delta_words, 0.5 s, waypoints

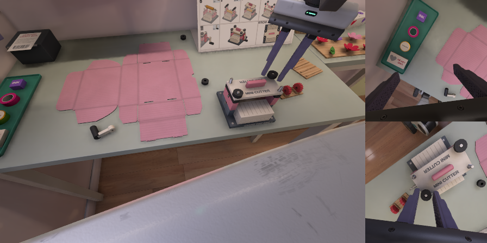R 248 280 341, 0 100 0, -84 0 54, 32. L -443 171 282, 0 100 0, 65 0 76, 128. Base. Head -20 57. Camera 389, 0 84 54, 100 0 0

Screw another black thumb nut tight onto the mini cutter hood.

R ccw 30 close 32 L right 0 B500500500
